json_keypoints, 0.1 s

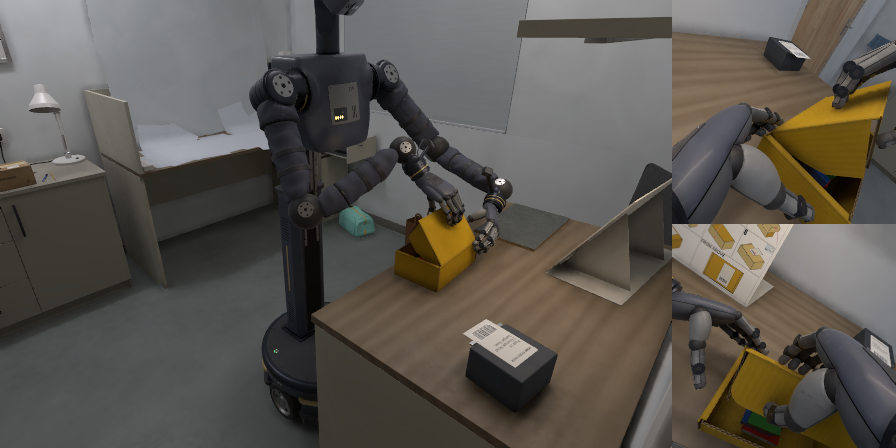R 476 39 968, 8 21 -97, 100 4 9, 51, tips 15 14 124, 21 80 125, 4 81 125, -13 81 122, -28 83 109. L 509 108 893, -43 -75 -50, -87 49 1, 96, tips 15 12 123, 22 -106 124, 4 -106 125, -12 -107 121, -27 -101 104. Base. Camera 1002 -909 1442, -64 63 -43, 70 71 -1
{"right": {"points": [467.0, 14.0, 1085.0, 440.7, 37.8, 965.0, 511.5, 40.3, 971.1], "thumb": [15.0, 14.3, 124.0], "index": [21.0, 79.7, 125.2], "middle": [3.8, 80.9, 125.2], "ring": [-12.6, 81.1, 121.7], "little": [-27.6, 83.2, 109.0]}, "left": {"points": [560.7, 197.8, 953.3, 458.6, 136.5, 893.4, 559.5, 79.3, 892.5], "thumb": [15.3, 11.8, 122.9], "index": [21.5, -106.4, 123.6], "middle": [3.8, -106.5, 125.2], "ring": [-12.3, -107.2, 121.5], "little": [-27.5, -101.3, 103.9]}, "base": [0.0, 0.0, 0.000]}

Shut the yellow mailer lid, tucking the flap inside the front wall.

{"right": {"points": [466.1, 13.3, 1078.8, 447.4, 37.6, 959.5, 503.5, 39.6, 964.4], "thumb": [15.0, 17.3, 124.9], "middle": [4.6, 80.4, 125.2], "ring": [-12.4, 80.5, 121.6]}, "left": {"points": [570.1, 177.8, 963.7, 469.9, 142.2, 883.6, 560.7, 71.0, 884.7], "thumb": [15.2, 11.9, 122.8], "index": [21.5, -106.1, 124.1], "middle": [3.6, -106.1, 124.8], "ring": [-12.4, -107.2, 121.5], "little": [-27.6, -103.7, 102.6]}, "base": [0.1, 0.0, 0.000]}
